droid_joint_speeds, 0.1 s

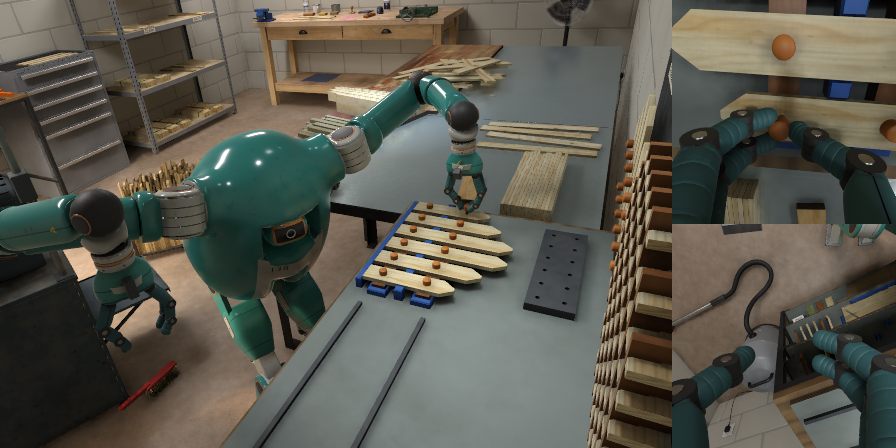R joints 129 123 -76 125 116 -104 -59, 333 -412 145, 0 0 -100, -4 100 0, 48, tips 0 -33 145, 12 32 147, -12 32 146. L joints 119 127 -82 133 -74 86 -123, 344 410 70, 8 1 -100, -91 -41 -8, 7, tips 0 11 145, 12 -14 146, -12 -12 146. Torso joints 351. Base. Camera 1058 -493 691, -71 49 -50, 61 79 -9

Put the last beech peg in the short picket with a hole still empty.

[0.00, -0.01, 0.00, 0.00, 0.00, 0.00, 0.00, 0.62, 0.000, 0.000, 0.000, 0.000, 0.000, 0.000, 0.000, 0.000, 0.000, -0.01, -0.01, -0.01, 0.00, -0.02, -0.02, 0.01, 1.00, 0.000, 0.044, 0.014, 0.000, -0.045, 0.015, 0.000, -0.034, 0.009, 0.000, 0.000, 0.000, 0.00]
